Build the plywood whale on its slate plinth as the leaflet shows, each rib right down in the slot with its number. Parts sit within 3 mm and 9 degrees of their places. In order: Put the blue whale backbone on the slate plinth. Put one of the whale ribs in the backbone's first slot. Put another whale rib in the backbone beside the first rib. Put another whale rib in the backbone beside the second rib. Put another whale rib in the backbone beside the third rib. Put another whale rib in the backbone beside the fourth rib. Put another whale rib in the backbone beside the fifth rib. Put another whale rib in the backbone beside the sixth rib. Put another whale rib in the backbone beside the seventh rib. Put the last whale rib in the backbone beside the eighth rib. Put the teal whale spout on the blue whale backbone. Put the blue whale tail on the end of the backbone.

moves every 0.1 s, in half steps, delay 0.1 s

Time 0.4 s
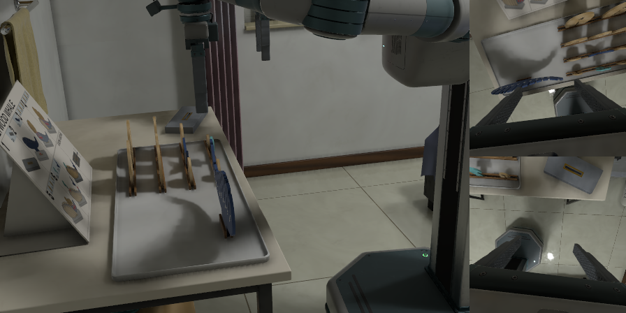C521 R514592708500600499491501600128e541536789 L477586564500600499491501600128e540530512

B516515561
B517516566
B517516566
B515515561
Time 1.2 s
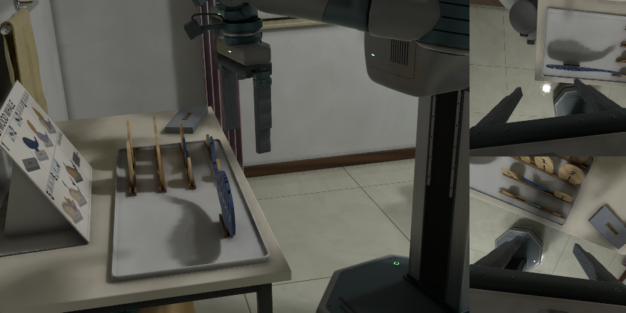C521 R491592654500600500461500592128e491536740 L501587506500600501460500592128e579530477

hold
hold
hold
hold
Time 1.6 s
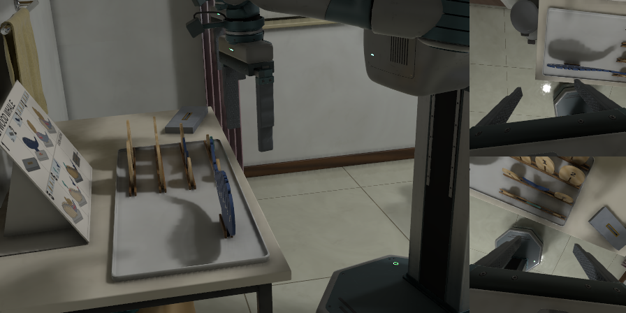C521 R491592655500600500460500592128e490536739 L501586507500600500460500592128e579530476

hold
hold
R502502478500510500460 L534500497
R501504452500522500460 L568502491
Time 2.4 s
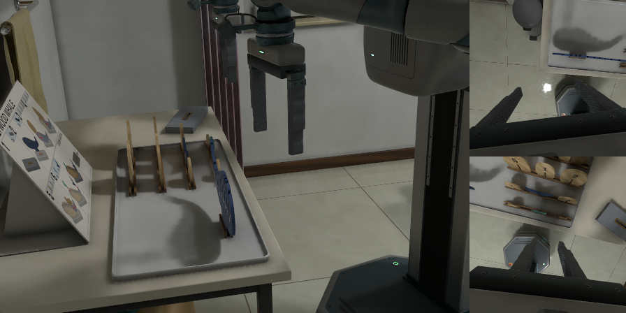C521 R490593643500600500478500598040e484536729 L516587504500600500460500592128e591532471

R498512385499548502500 L644506480
R495512386499550502500 L641506481
R498512385499550502500 L626506484
R498512385499550502500 L603504487
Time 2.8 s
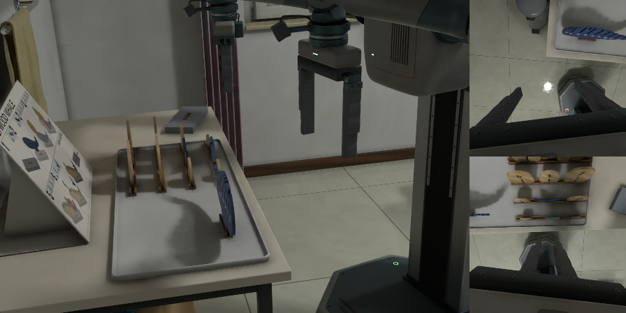C521 R490595625500600501504499600030e477534711 L538588501499600500460500592128e611534465

R498512385499550502500 L570502492
R495512386499550502500e485498387
R495512386497550501500e492496388
R495512386497548501500
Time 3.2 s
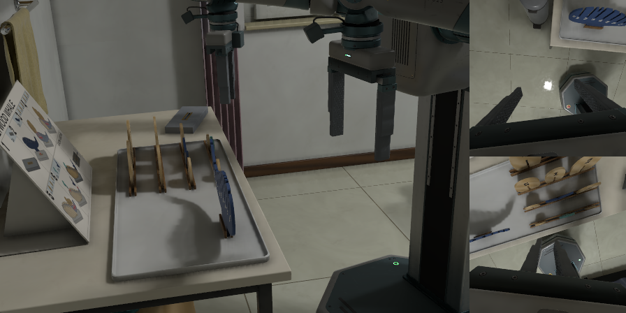C521 R489597606500600501532499595030e474534692 L549589499500600500460500592128e624536464

R497510387497548501500
R497510387499548502500
R497512387499550502500
R497512387499550502500
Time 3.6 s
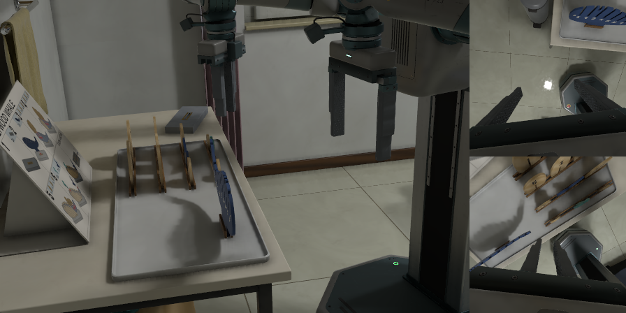C521 R488599588500600501556499583030e473533674 L549589499500600500460500592128e624537464

R497512387499550502500
R497512387497550501500
R497512387497550501500
R497512387497550501500
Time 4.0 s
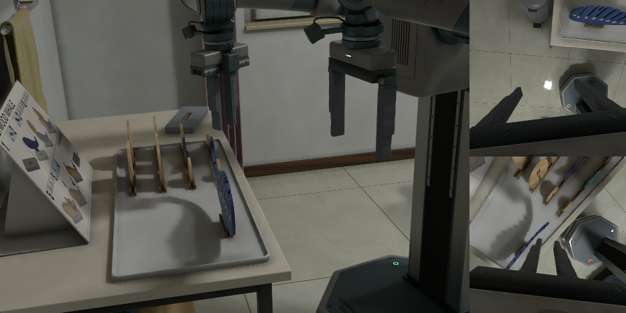C521 R488601570501600501576499565030e476534656 L549589499500600500460500592128e624537464

R497512387499548502500
R497512387499548502500
R497512387498548503500
R498510390498548503500
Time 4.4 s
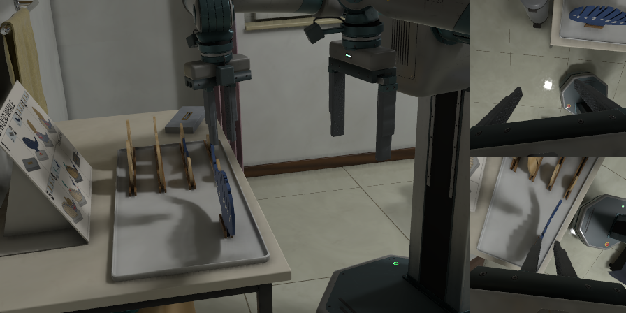C521 R487604552501600501591499542030e482535638 L549589499500600500460500592128e624537464

R498508406498542503500
R498506425499534502500
R497504450499524502500
R499502469497514501500
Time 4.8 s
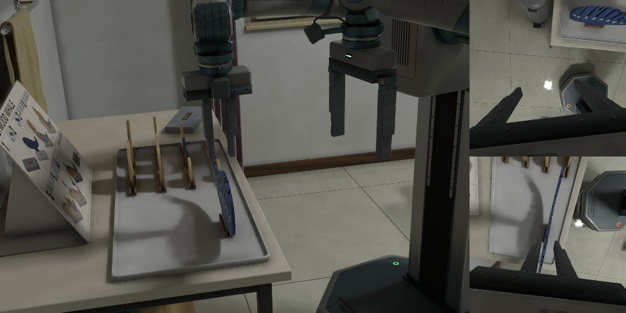C521 R487605536500600501598499521030e490537623 L549589499500600500460500592128e624537464

R499500486497508501500
hold
hold
hold
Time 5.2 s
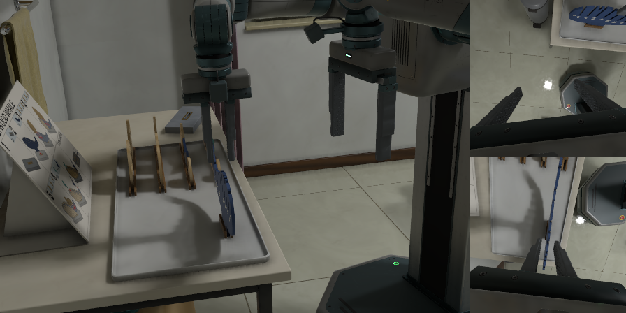C521 R486606533500600500599500516030e493538619 L549589499500600500460500592128e624536464

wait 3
R501496505 L502496504
R503494506
hold
R502496504 L502496504
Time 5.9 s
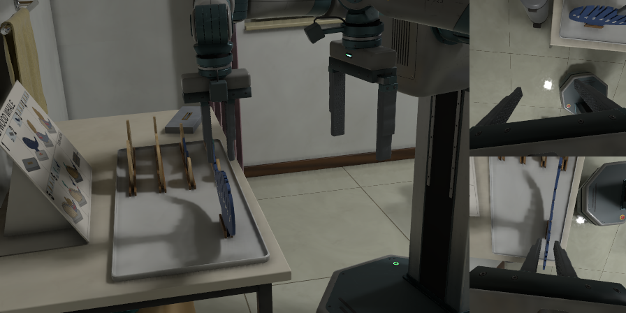C521 R486606534500600500599500516030e492538619 L549589499500600500460500592128e624536464

hold
hold
R503518502
R506538501
R505562503
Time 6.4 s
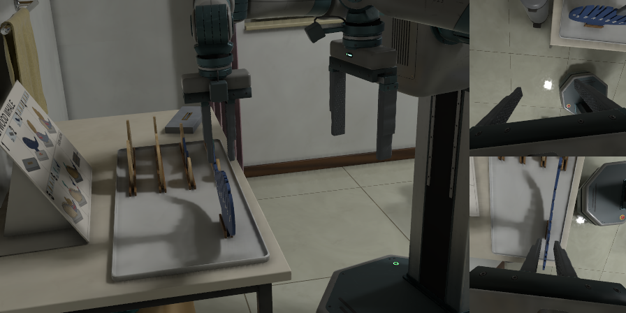C521 R487607534500600500599500516030e492538619 L549589499500600500460500592128e624536464

R503572502
R501566503
R502554504
R501534503
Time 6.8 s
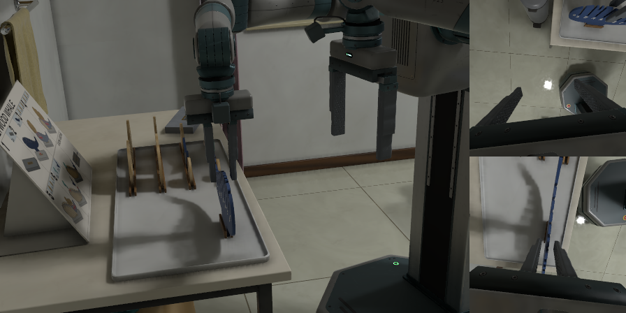C521 R487617533500600500599500516030e492544619 L549589499500600500460500592128e624536464

R502522504
hold
hold
hold
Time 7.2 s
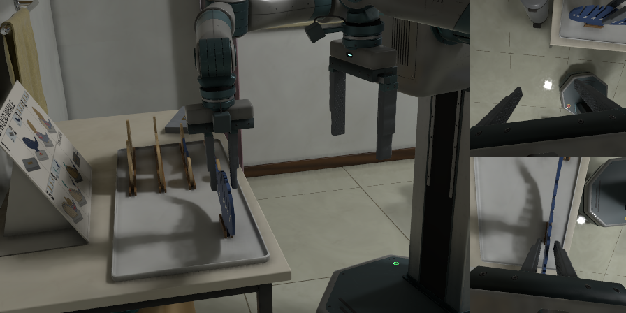C521 R487621534500600500599500516030e492547619 L549589499500600500460500592128e624536464

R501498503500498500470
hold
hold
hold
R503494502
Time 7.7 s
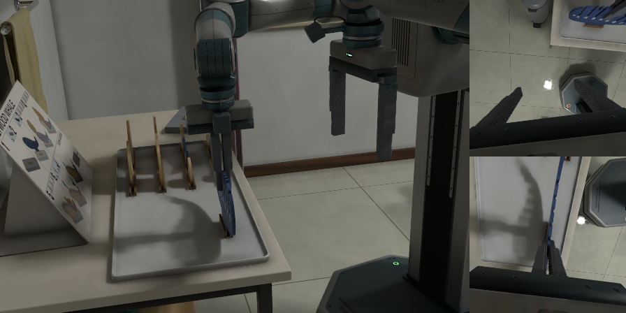C521 R487621534500600500599500517006e492547619 L549589499500600500460500592128e624536464

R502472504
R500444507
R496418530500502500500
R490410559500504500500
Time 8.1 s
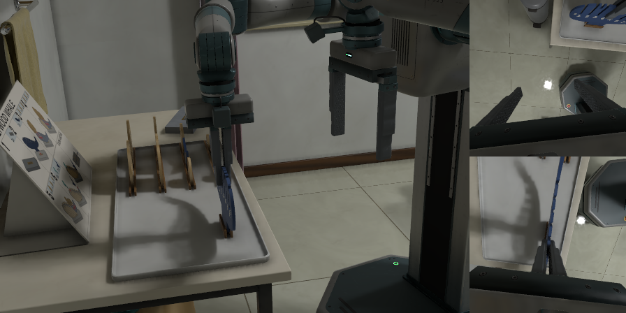C521 R487617534500600500599500517006e492545619 L549589499500600500460500592128e624536464

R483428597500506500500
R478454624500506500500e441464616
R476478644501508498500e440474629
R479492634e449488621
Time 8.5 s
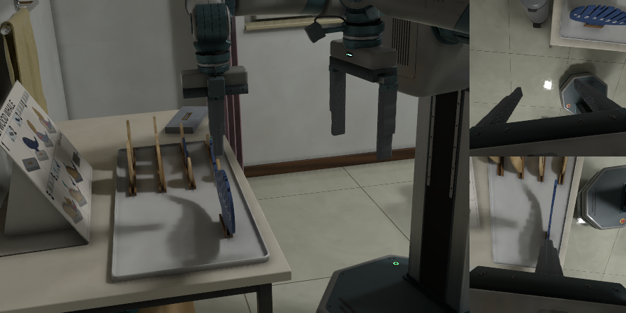C521 R484606548499600499599501514000e485537631 L549589499500600500460500592128e624536464

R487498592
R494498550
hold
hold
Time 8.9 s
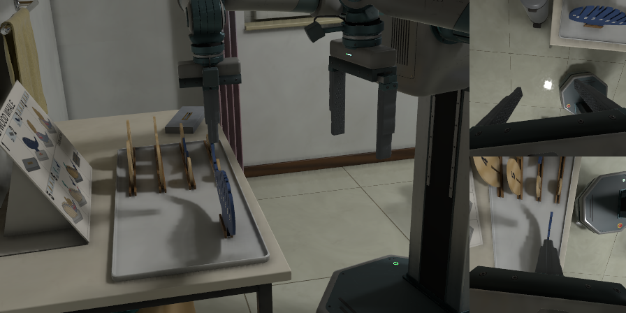C521 R482606562500600500599500512000e478535647 L549589499500600500460500592128e625536464

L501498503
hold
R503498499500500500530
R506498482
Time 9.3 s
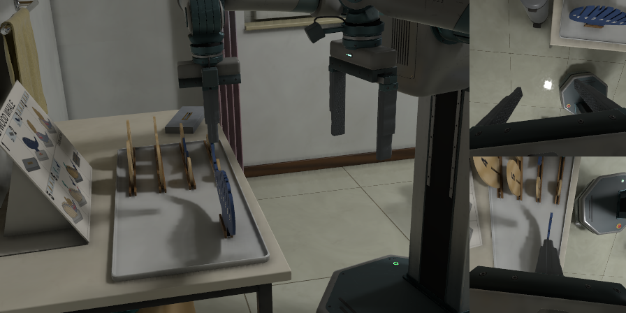C521 R482606562500600500599500512000e478535647 L549589499500600500460500592128e624536464

R510498459500498500500 L502498501
R514498429500496500500
R517498408
R521500394499494502500
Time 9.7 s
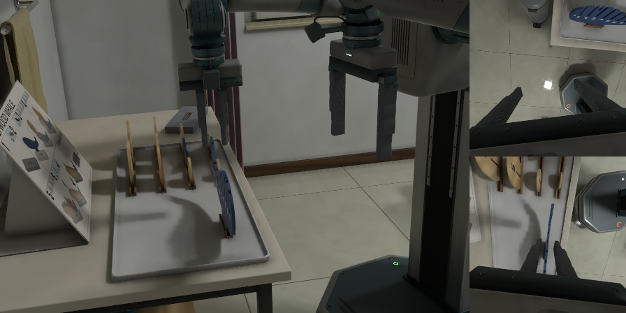C521 R483606555501600500599499513030e480535642 L549589499500600500460500592128e625536464

R521500394
R519500409499496502500
R514498429
R509498454497498501500
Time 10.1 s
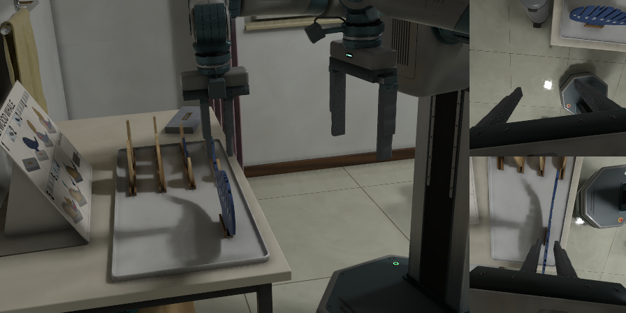C521 R486606539501600501599499515030e488537625 L549589499500600500460500592128e624536464

R506498474
hold
hold
R503498499
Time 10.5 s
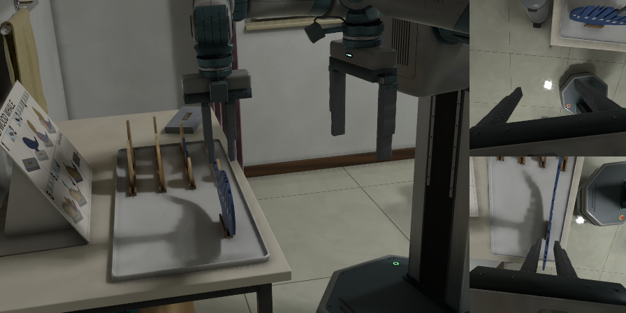C521 R487606534500600500599499516030e492537619 L549589499500600500460500592128e624536464

hold
hold
hold
R502516504
R501536505
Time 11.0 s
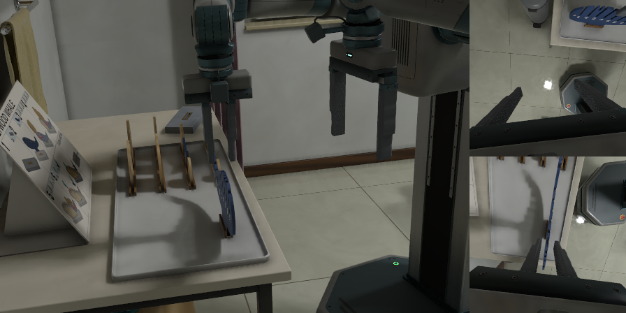C521 R487606534500600500599500516030e492537619 L549589499500600500460500592128e624536464

R501560505
R500570504
R501564503
R502550504
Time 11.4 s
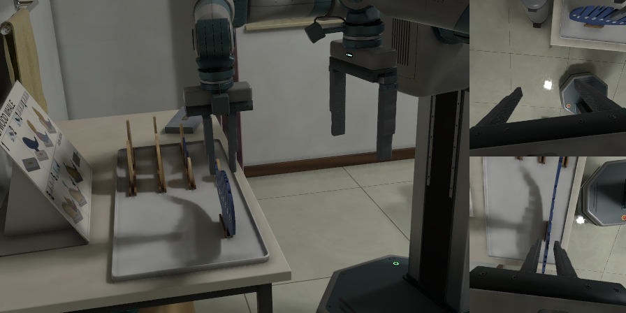C521 R487614534500600500599500516030e492542619 L549589499500600500460500592128e624536464

R502532504
R501518503
R501508503
hold
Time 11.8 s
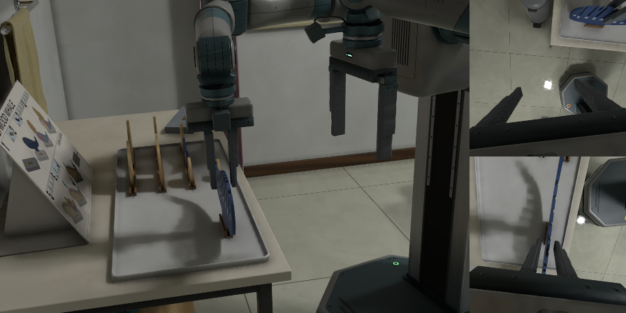C521 R487621534500600500599500516030e492546619 L549589499500600500460500592128e624536464

hold
R501498503500498500470
hold
hold
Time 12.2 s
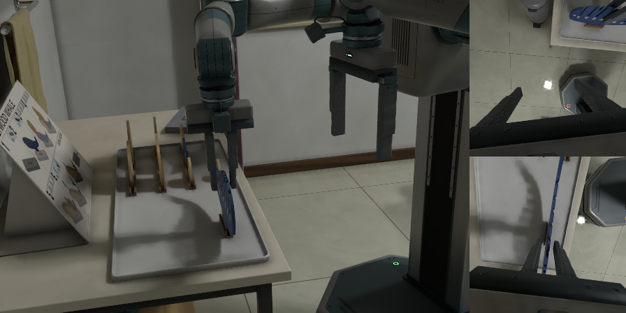C521 R487621534500600500599500516013e492546619 L549589499500600500460500592128e624536464

hold
R502484501
R502460501
R500432516499502502500
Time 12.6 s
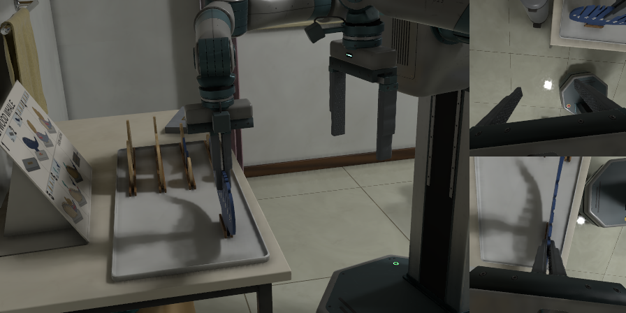C521 R487620534501600500599500517006e492545619 L549589499500600500460500592128e624536464

R495412544
R487416581500504500500
R480438613501506498500
R476466635501508498500
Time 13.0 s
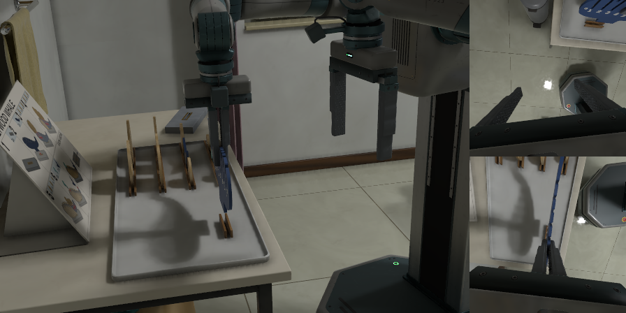C521 R486608541499600499599501516006e488539625 L549589499500600500460500592128e624536464

R474486647501508498500
R473494651503508499500
R475498652503508499500
R475500652503508499500
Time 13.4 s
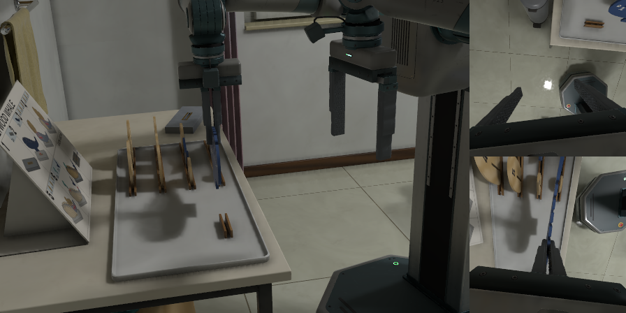C521 R481606563499600499599501511006e479536645 L549589499500600500460500592128e624536464

R474500654501508498500
R474500654501508498500e480496644
R474500654501508498500
R475500652501508498500
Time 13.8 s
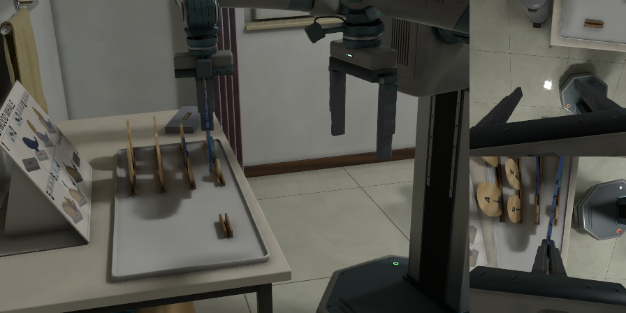C521 R477606586499600499600501507006e474535668 L549589499500600500460500592128e625537464

R475500652501508498500
R473500651503508499500
R472500653503508499500
R473500651503508499500
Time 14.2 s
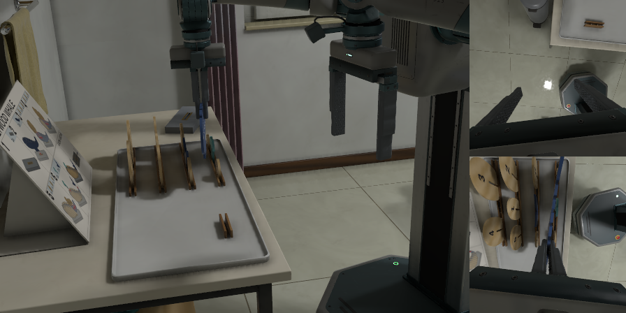C521 R472606609500600500600500503006e473535692 L549589499500600500460500592128e625537464

R475500652501508498500e533508640
R475500652500508500500e541506638
R476500651500508500500e549504633
R476500651
